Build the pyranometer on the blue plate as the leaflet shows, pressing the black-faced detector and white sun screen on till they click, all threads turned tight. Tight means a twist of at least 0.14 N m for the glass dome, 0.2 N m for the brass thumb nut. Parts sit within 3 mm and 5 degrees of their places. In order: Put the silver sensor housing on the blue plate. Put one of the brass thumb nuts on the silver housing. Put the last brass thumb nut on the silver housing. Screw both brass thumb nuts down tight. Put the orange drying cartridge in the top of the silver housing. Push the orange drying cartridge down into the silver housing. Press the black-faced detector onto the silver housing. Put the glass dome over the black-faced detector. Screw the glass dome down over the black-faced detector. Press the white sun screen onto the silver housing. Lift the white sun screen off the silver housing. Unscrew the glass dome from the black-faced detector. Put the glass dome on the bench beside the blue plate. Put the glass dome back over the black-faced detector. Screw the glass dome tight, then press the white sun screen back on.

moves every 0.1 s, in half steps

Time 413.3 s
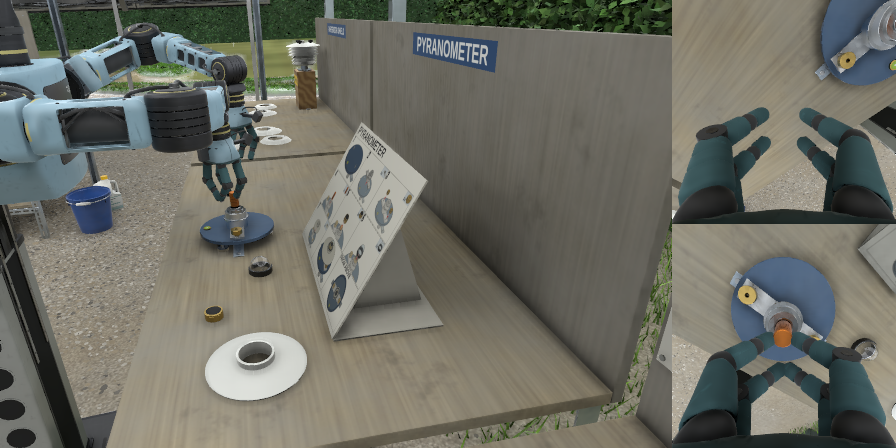C524 R435592513502600500575499434013t518484631i519514630m481506627r481495627e439533436 L434584563500600500445500416031t519524631i519477631m481477631r481523631e369514601

R499520497i499474485r500516491
R498520499
R496520498
R497518496t500520491i499469480m500479486r500521486
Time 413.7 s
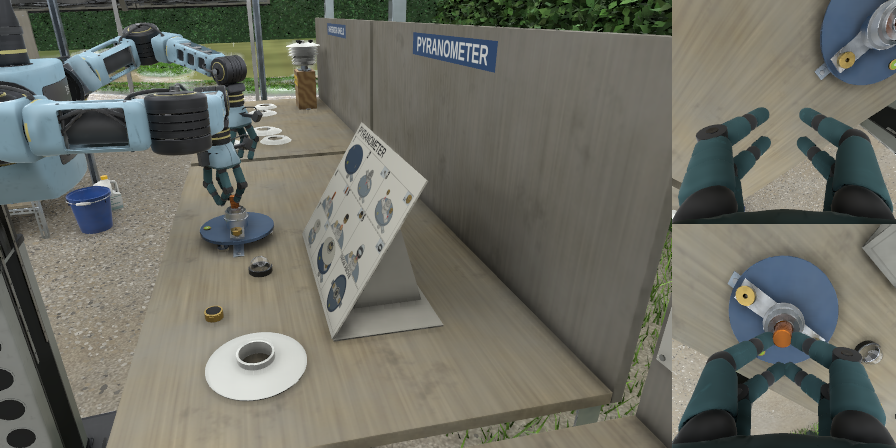C524 R435595513503600501575499434013t518484631i519513629m481506627r481495627e439534436 L434584563500600500445500416031t519524631i519477631m481477631r481523631e369514601

Rt500524488i499465476m500475482r500525481
Rt500528486i500462472m500471478r500529477
Rt500531482i500460467m500467473r500533472
Rt500534479i500457461m500464467r500535467
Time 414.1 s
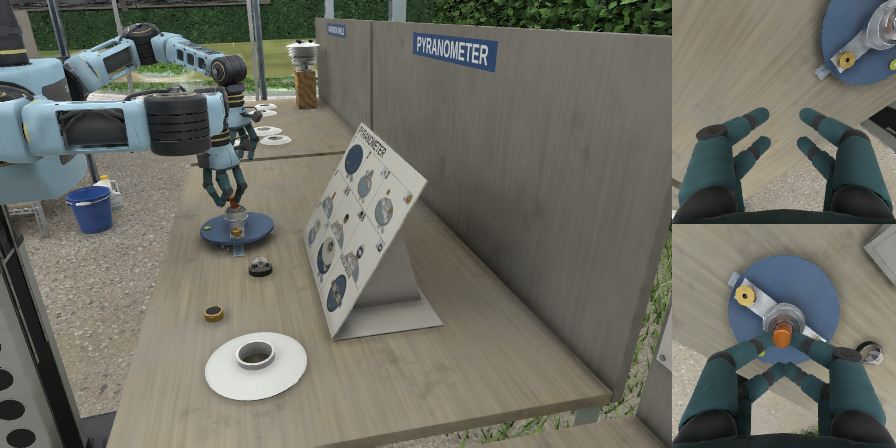C524 R435595513503600501575499434012t518484630i519512629m481505627r481496627e439535436 L434584563500600500445500416031t519524631i519477631m481477631r481523631e369514601

Rt500535478i500456459m500463465r500537465
Rt500528485i500463472m500470476r500530475
Rt500510496i500485493m500488493r500512493
Rt500499500i500501500m500501500r500499500
Rt500497500i500503500m500503500r500497500
Rt500495500i500505500m500505500r500496500
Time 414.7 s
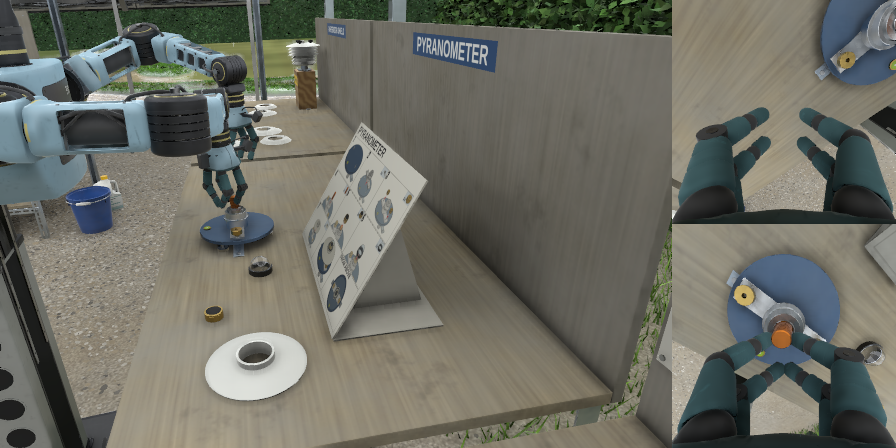C524 R435596513502600501575499434017t518482631i519514629m481507627r481493628e439535436 L434584563500600500445500416031t519524631i519477631m481477631r481523631e369514601

Rt500490500i500512501m500514502r500485502
Rt500490500i500511502m500515503r500484503
Rt500496501m500513503r500486503
Rm500508502r500491502
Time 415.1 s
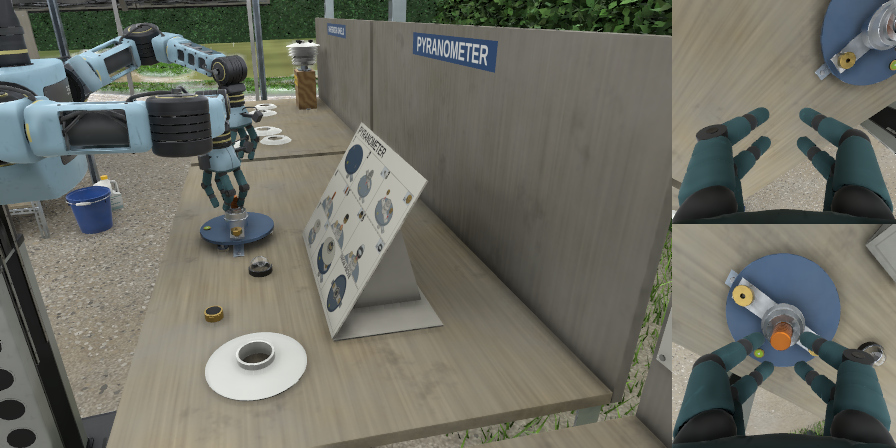C524 R435596513502600500575499434037t518472631i519525630m481521630r481479630e439535436 L434584563500600500445500416031t519524631i519477631m481477631r481523631e369514601

Rm500505501
hold
hold
R498496499
R498482499499500502500m500501500
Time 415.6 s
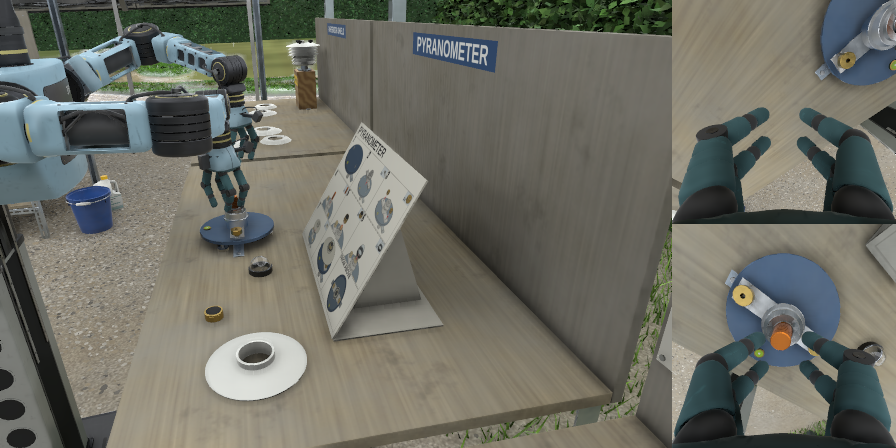C524 R435596513502600500575499434037t518473632i519526631m481526631r481474631e439535436 L434584563500600500445500416031t519524631i519477631m481477631r481523631e369514601

R497468501500500504500
R489464508
R478470518
R471482524
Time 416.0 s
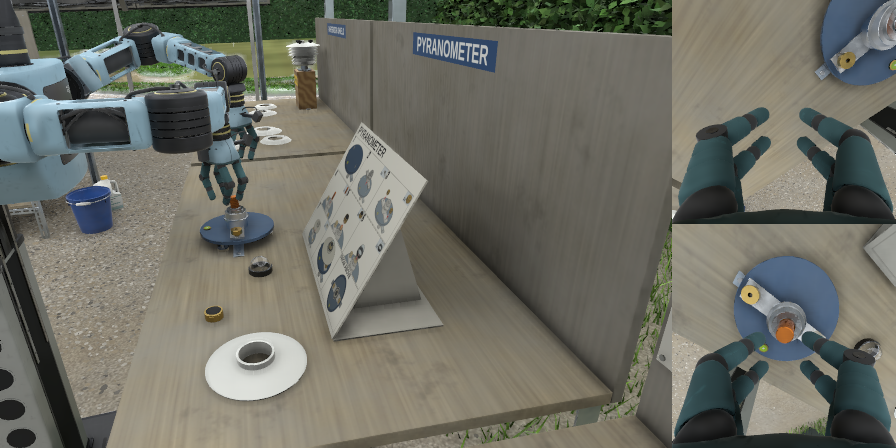C524 R434592514500600500575500434037t518473632i519526631m481526631r481474631e439533437 L434584563500600500445500416031t519524631i519477631m481477631r481523631e369514601

R472492522
R480502515
R488508507
R493514501
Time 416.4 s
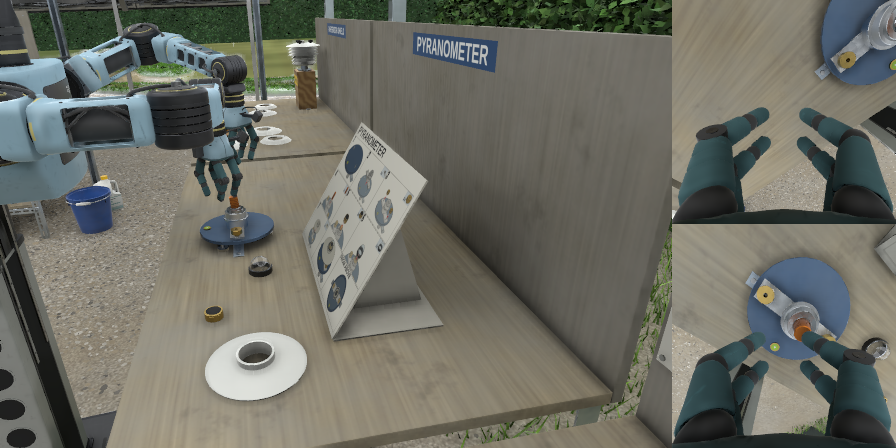C524 R431591517500600500575500434037t518473632i519526631m481526631r481474631e439533441 L434584563500600500445500416031t519524631i519477631m481477631r481523631e369514601

R496518498
R497522496
R499528497
R499530497i500499502
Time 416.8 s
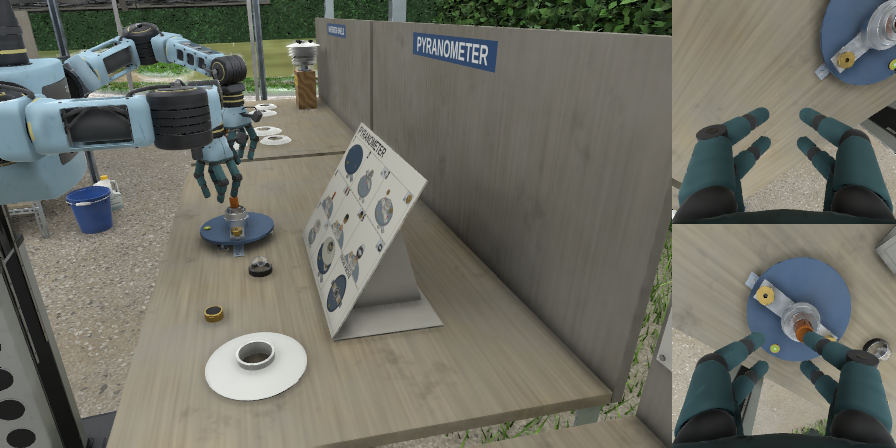C524 R431592517502600500575499433039t518473632i519528630m481526631r481474631e439533441 L434584563500600500445500416031t519524631i519477631m481477631r481523631e369514601

R498532499
R496532500i500495502
R496536500i500494502
R497540501i500493502
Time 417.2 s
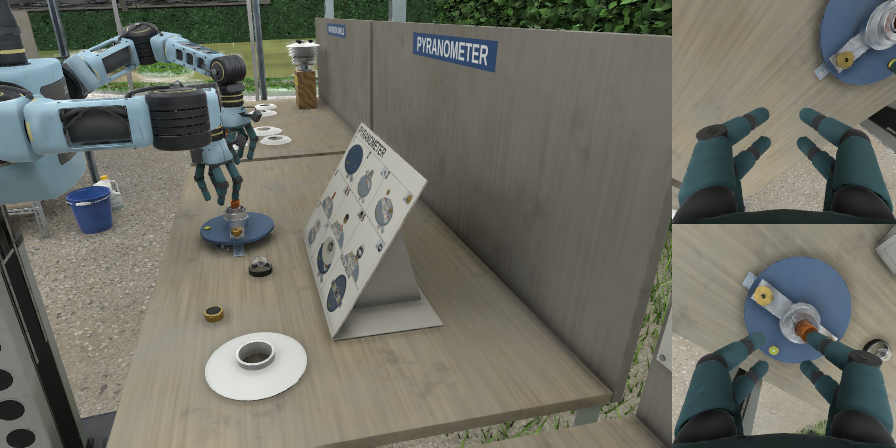C524 R431594517504600500574497433042t518473632i519531630m481526631r481474631e439534442 L434583563500600500445500416031t519524631i519477631m481477631r481523631e369514601

R497544501i500492502
R496544503i500491502
R494534504i500491502
hold
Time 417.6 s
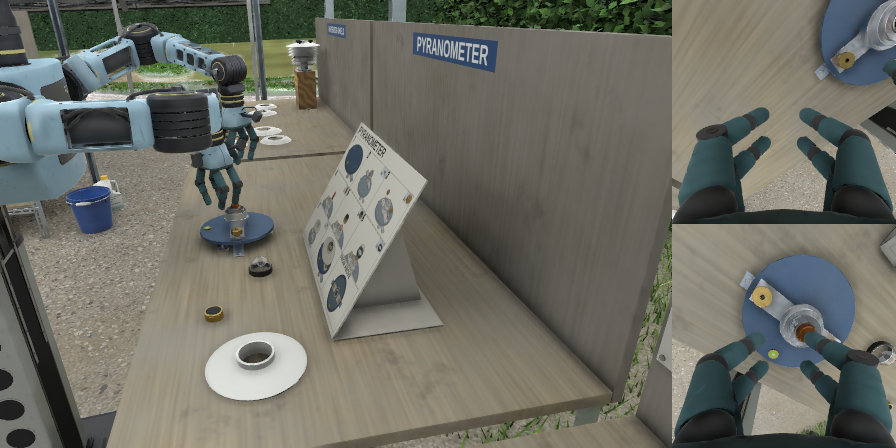C524 R431596517504600500574497433040t518473632i519529630m481526631r481474631e439535442 L434584563500600500445500416031t519524631i519477631m481477631r481523631e370514601

Ri500491502
Ri500490502
R495524502i500489502
Ri500488502
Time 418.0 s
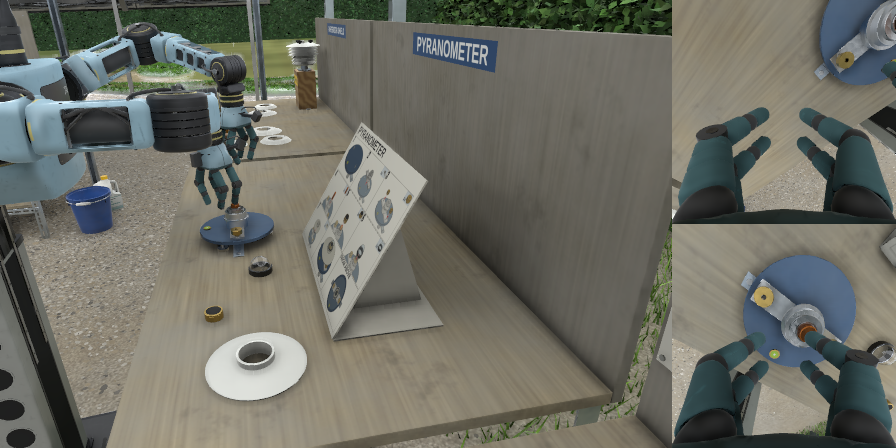C524 R430596517505600500574496433040t518473632i519529631m481526631r481474631e439535443 L434584563500600500445500416031t519524631i519477631m481477631r481523631e369514601

hold
R496524500i500488501
R498514499i500488500e501506494
R502502496i500488500e502498492
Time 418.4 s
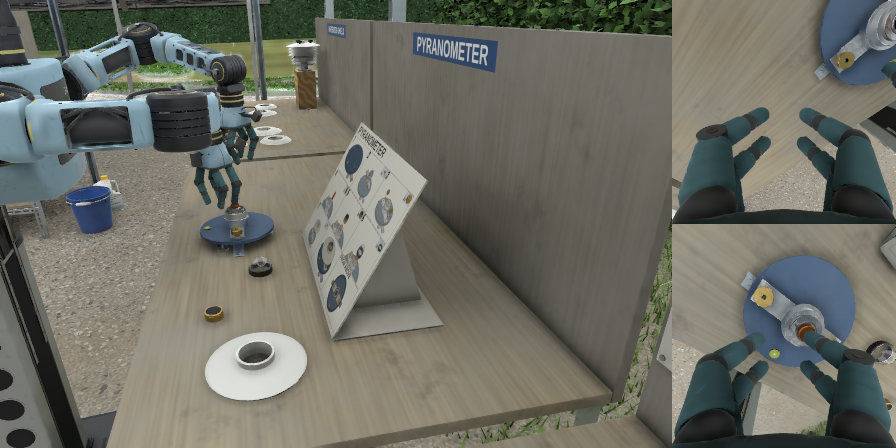C524 R430596517505600500574496433039t518473632i519528632m481526631r481474631e439535443 L434584563500600500446500416031t519524631i519477631m481477631r481523631e369514601

R502488496i500487500
R499476497
R496474498i500492499
Ri500504499
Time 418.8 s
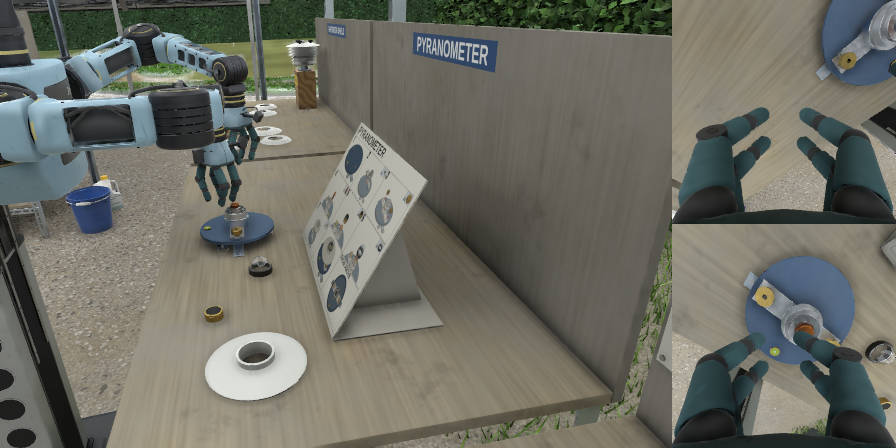C524 R431594518501600500575499434028t518473632i519517632m481526631r481474631e439533441 L434584563500600500446500416031t519524631i519477631m481477631r481523631e369514601

Ri500509499
hold
hold
Ri500503500
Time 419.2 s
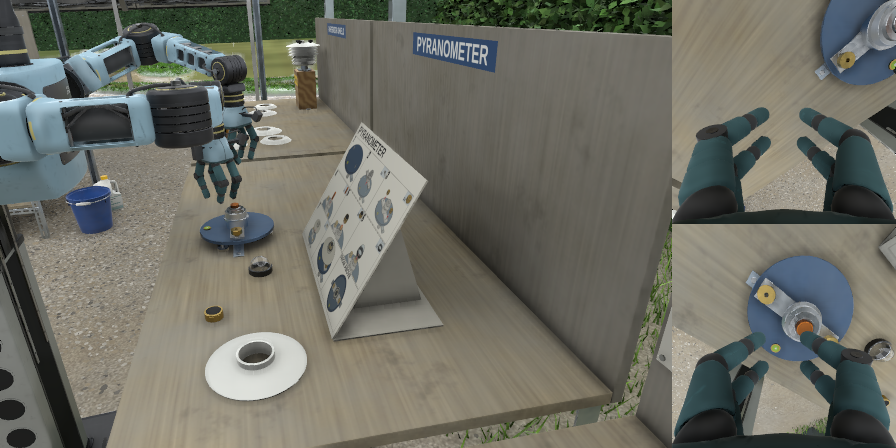C524 R430592517500600500575500434036t518473632i519525631m481526631r481474631e439533441 L434584563500600500446500416031t519524631i519477631m481477631r481523631e369514601

hold
hold
hold
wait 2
R499486493t500497500i500503500m500503500r500496500
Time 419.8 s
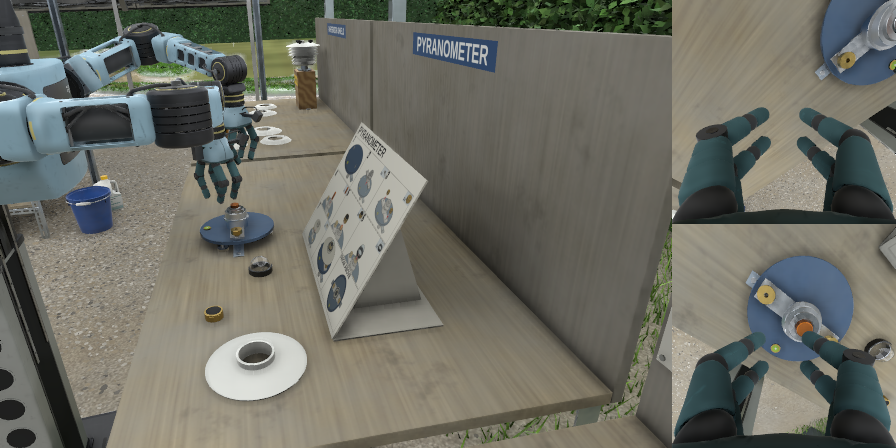C524 R431593517500600500575500434037t518473632i519527631m481526631r481474631e439533441 L434584563500600500445500416031t519524631i519477631m481477631r481523631e369514601

R501472485
R502462463r500497500
R505464440
R507476408
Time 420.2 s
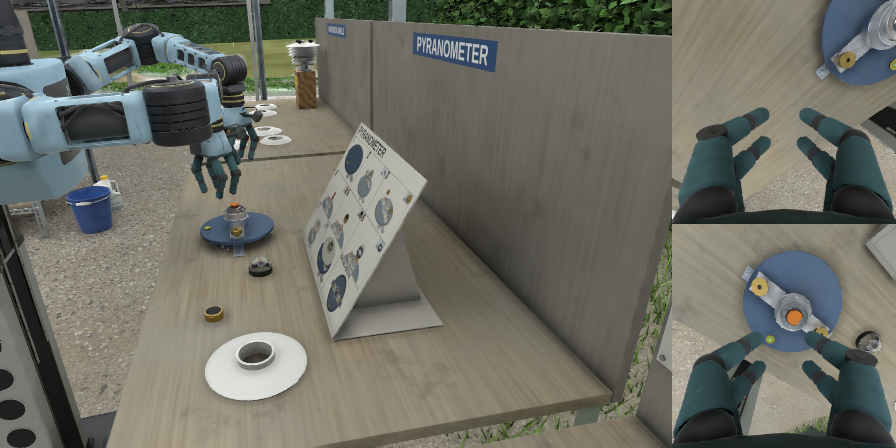C524 R431587512500600501575500434042t518470631i519529631m481529631r481471631e439531437 L434584563500600500445500416031t519524631i519477631m481477631r481523631e369514601

R510488383
R514502367
R514510358
R514516353
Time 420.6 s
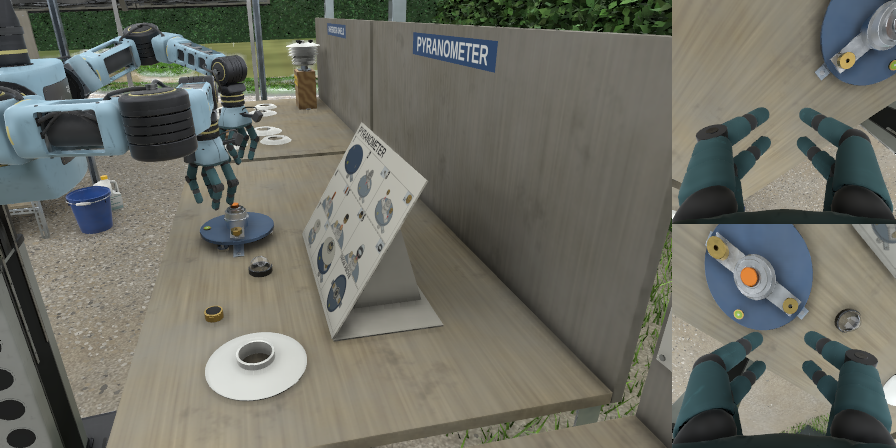C524 R433587492501600501575500434043t518470631i519529631m481529631r481471631e438531418 L434584563500600500445500416031t519524631i519477631m481477631r481523631e369514601

R514518353
R514520353
R514520353
R514520353
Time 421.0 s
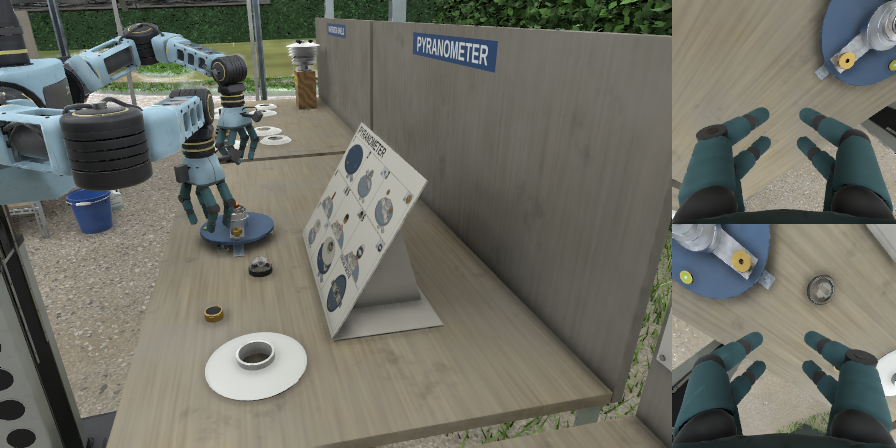C524 R436590470500600501575501434043t518470631i519529631m481529631r481471631e430533395 L434584563500600500445500416031t519524631i519477631m481477631r481523631e369514601

R514520353
R514522353
R513524355
R511530359
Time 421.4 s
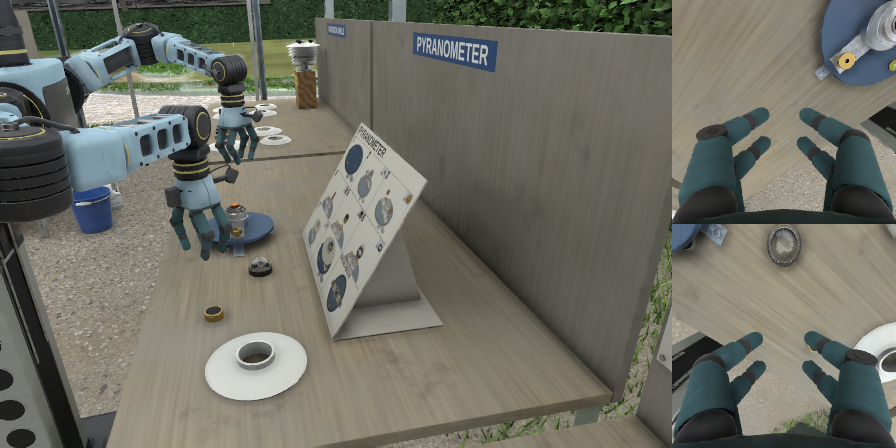C524 R438594447500600501575501434043t518470631i519529631m481529631r481471631e414534377 L434584563500600500445500416031t519524631i519477631m481477631r481523631e369514601

R511536368
R510546389
R507552417
R503554448
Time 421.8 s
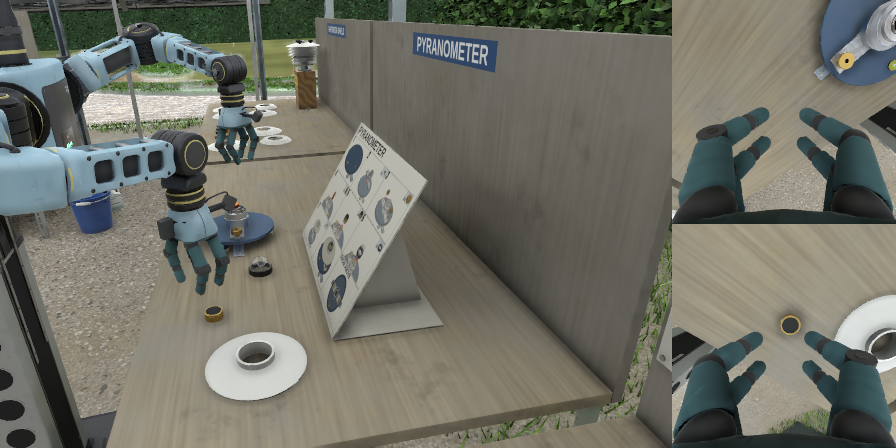C524 R440601431500600501575501434043t518470631i519529631m481529631r481471631e398535368 L434584563500600500446500416031t519524631i519477631m481477631r481523631e369514601

R502550474
R499536488
hold
hold
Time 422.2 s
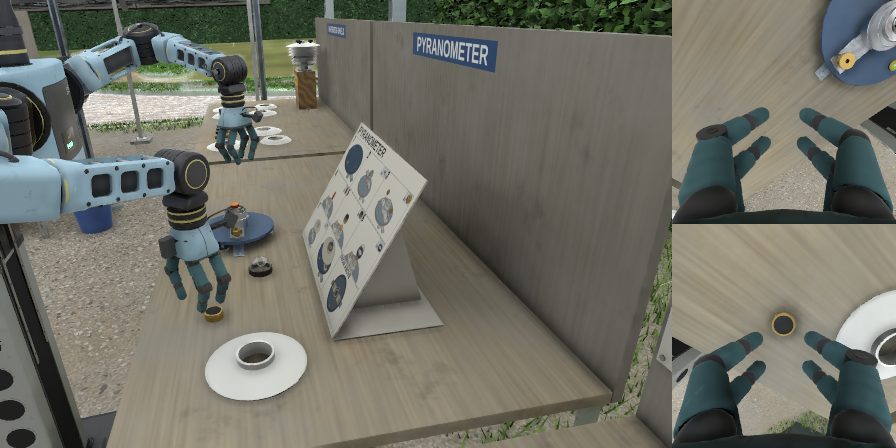C524 R440606428500600500575500434043t518470631i519529631m481529631r481471631e397535367 L434584563500600500445500416031t519524631i519477631m481477631r481523631e369514601

hold
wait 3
R498498504
hold
R498498504
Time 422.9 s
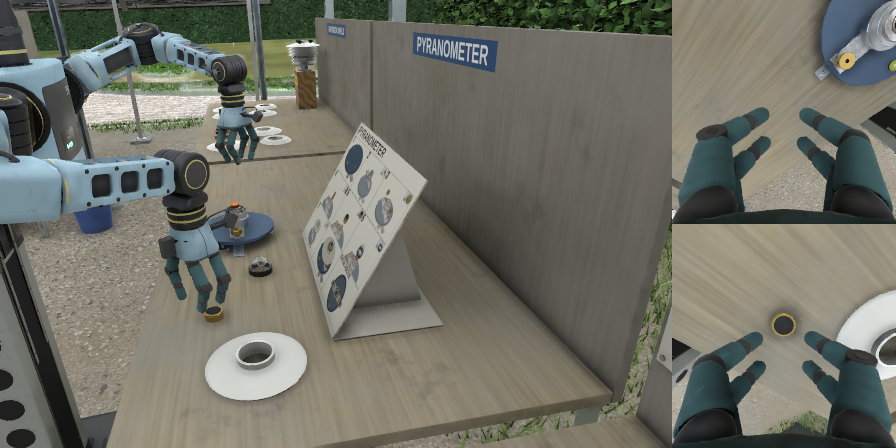C524 R440606428500600500575500434043t518470631i519529631m481529631r481471631e397535367 L434584563500600500445500416031t519524631i519477631m481477631r481523631e369514601

hold
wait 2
R499512502
R499524502
R499540502
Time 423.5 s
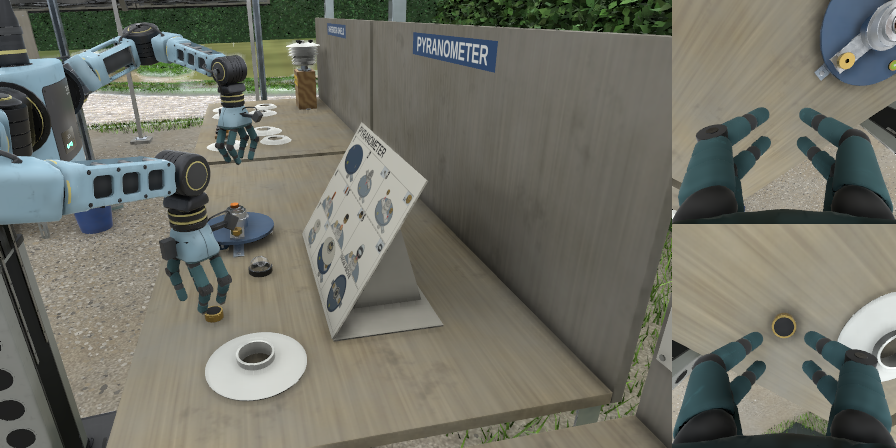C524 R440608429500600500575500434043t518470631i519529631m481529631r481471631e398536367 L434584563500600500445500416031t519524631i519477631m481477631r481523631e369514601

R500550500
R498548499
R497540501
R497526501
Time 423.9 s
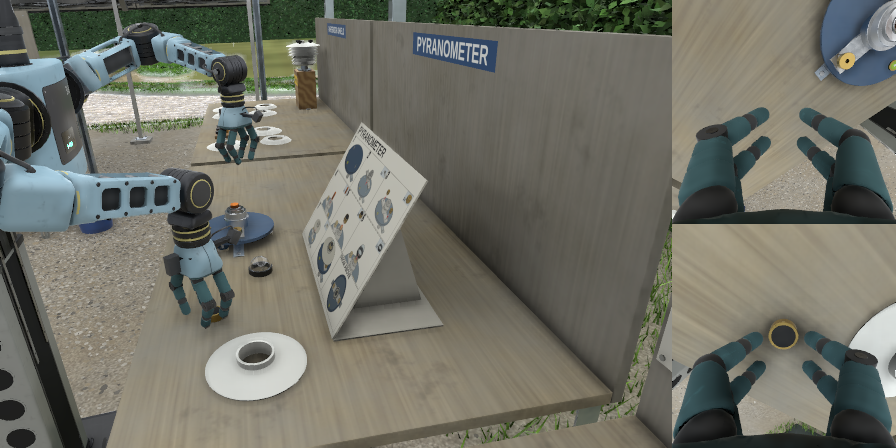C524 R441615429500600500575500434043t518470631i519529631m481529631r481471631e400537368 L434584563500600500445500416031t519524631i519477631m481477631r481523631e369514601

hold
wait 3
R498498499
hold
hold
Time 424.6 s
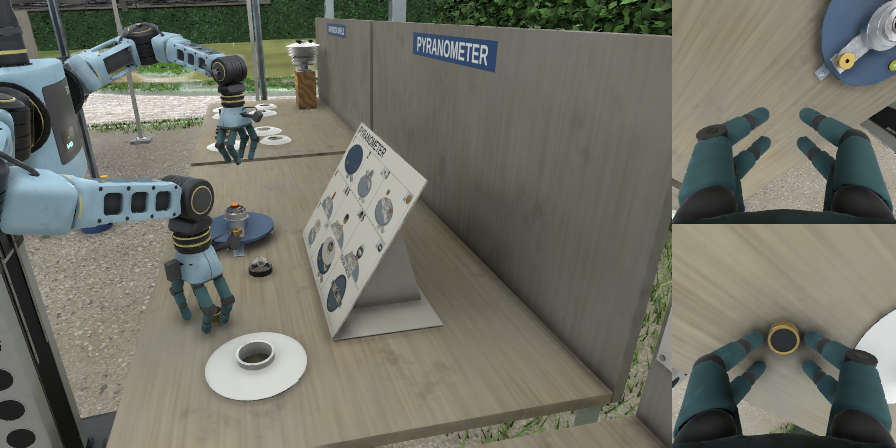C524 R440617429500600500575500434043t518470631i519529631m481529631r481471631e400537368 L434584563500600500446500416031t519524631i519477631m481477631r481523631e369514601

hold
Rt500507500i500494500m500494500r500506500
Rt500513500i500488500m500488500r500512500
Rr500512500
Rt500507497i500489497m500490497r500511497
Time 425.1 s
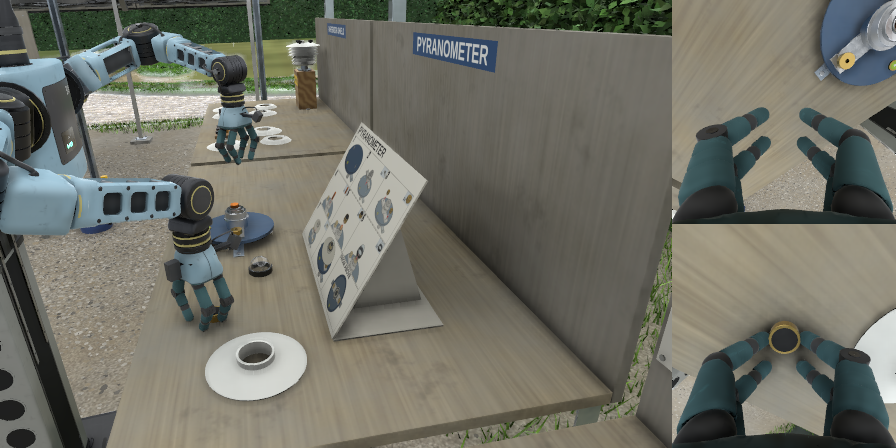C524 R440617429500600500575500434029t518479632i519523632m481520631r481480631e400537368 L434584563500600500445500416031t519524631i519477631m481477631r481523631e369514601

Rt500515493i500475489m500480491r500521490
Rt500523488i500463480m500470483r500530482
Rt500524489i500462479m500474485r500526485
Rt500526488i500460477m500480488r500520488
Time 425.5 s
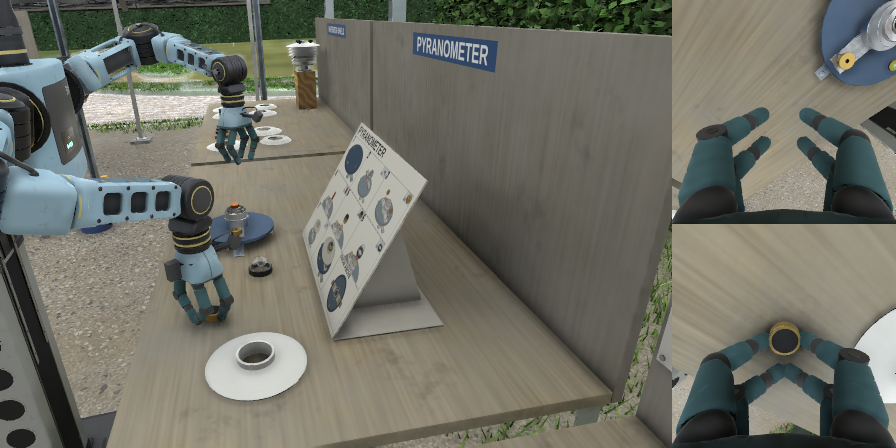C524 R440617429500600500575500434025t518480630i519522631m481506625r481495625e400537368 L434584563500600500445500416031t519524631i519477631m481477631r481523631e369514601

Rm500480488
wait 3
R497494501
R497480501
R496460503
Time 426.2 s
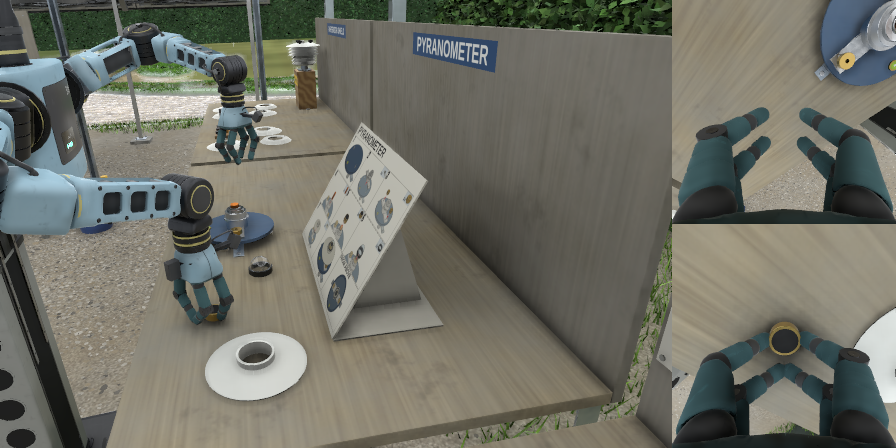C524 R440616429500600500575500434025t518480630i519522631m481505625r481495625e400537368 L434584563500600500446500416031t519524631i519477631m481477631r481523631e369514601

R496434513
R495414529
R494406562
R494408590e573488538
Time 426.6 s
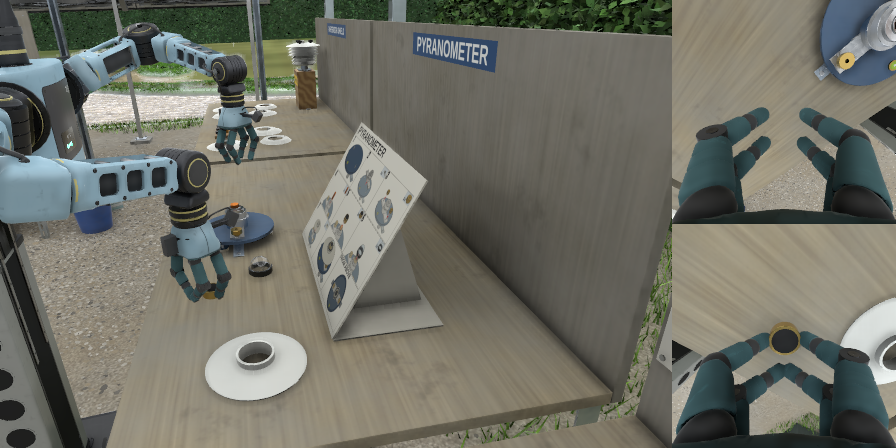C524 R440605432500600500575500434025t518480630i519522631m481505625r481495625e400536368 L434584563500600500445500416031t519524631i519477631m481477631r481523631e369514601

R491420618e600486560
R489434632e616484581
R487446641e615482596
R487452645
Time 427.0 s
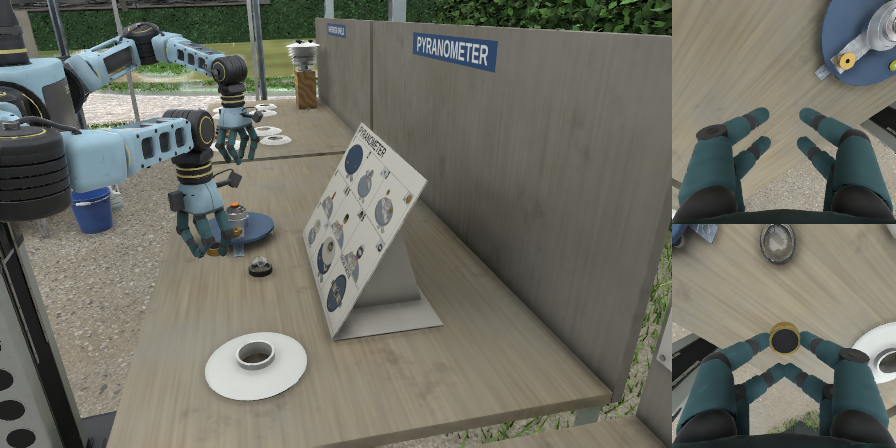C524 R439594451500600500575500434025t518480630i519522631m481505625r481495625e416534379 L434584563500600500446500416031t519524631i519477631m481477631r481523631e369514601

R486454647
R487456650
R487458650
R486458651
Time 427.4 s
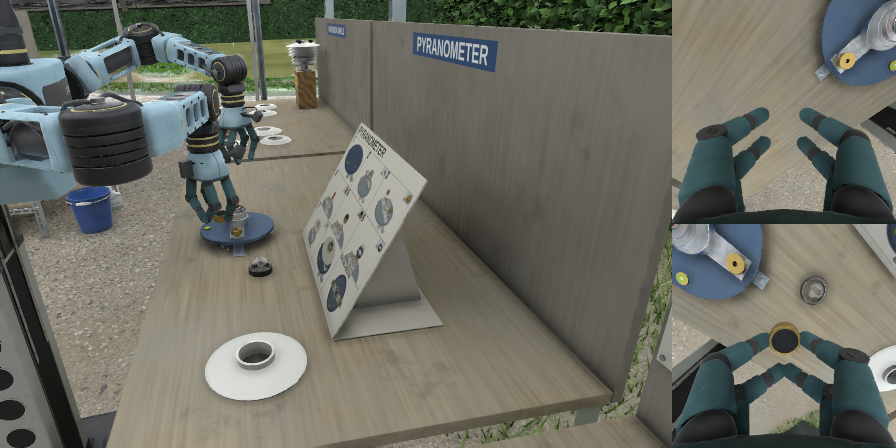C524 R438587474500600499575500434025t518480630i519522631m481505625r481495625e432531398 L434584563500600500445500416031t519524631i519477631m481477631r481523631e369514601

R486458651t501525490e551476647
R487460650e536476649
R488470643e523480640
R490482631
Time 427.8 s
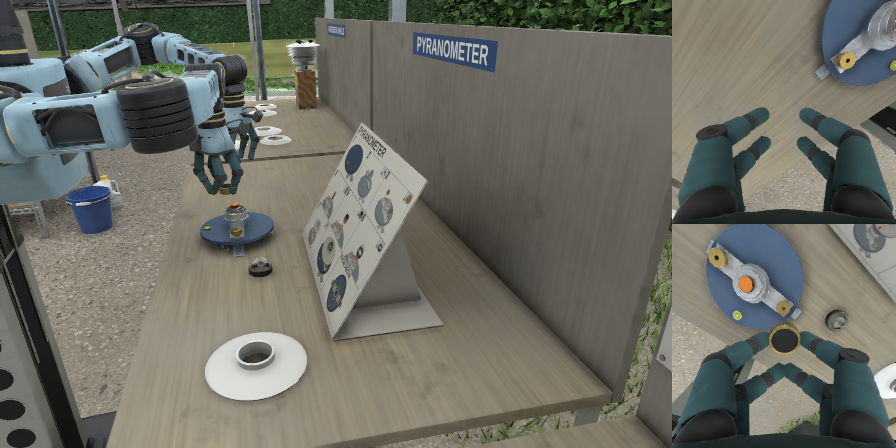C524 R436581497500600499575500434025t519480630i519522631m481505625r481495625e439527421 L434584563500600500445500416031t519524631i519477631m481477631r481523631e369514601

R490502607
R494520577
R496536545
R498544521
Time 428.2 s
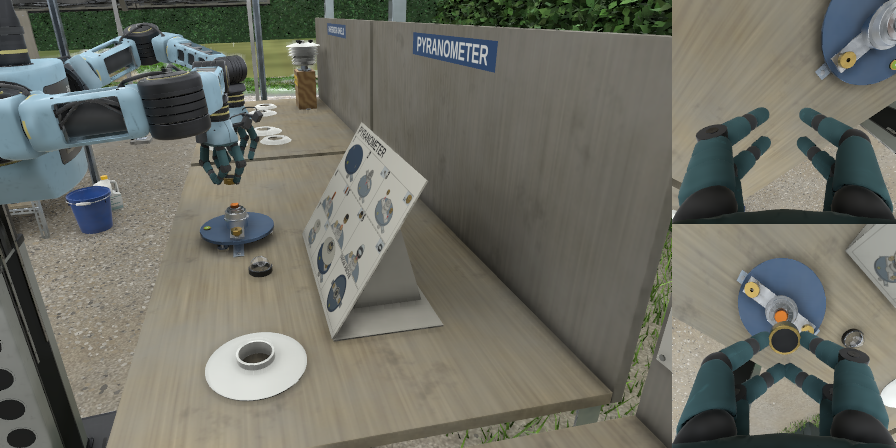C524 R435583512500600499575500434025t519480630i519522631m481505625r481495625e439528436 L434584563500600500445500416031t519524631i519477631m481477631r481523631e369514601

R499536506
hold
hold
hold
